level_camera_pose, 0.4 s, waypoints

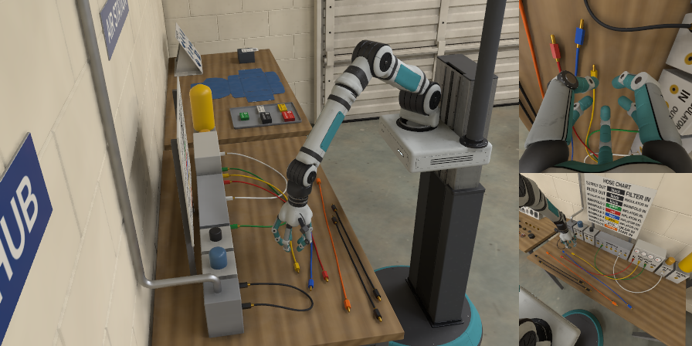R 50 1004 1329, -13 99 -1, -72 -9 69, 44, tips 0 -30 146, 29 -9 147, 18 25 147, -18 24 147, -29 -9 147. Base. Camera 1118, -3 49 87, 100 5 0
R513751582487599499428491569044t500500500i500500500m500500500r500500500l500500500 B500500500

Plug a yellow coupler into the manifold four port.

R515755586499600490474509596045t500499501i501500500
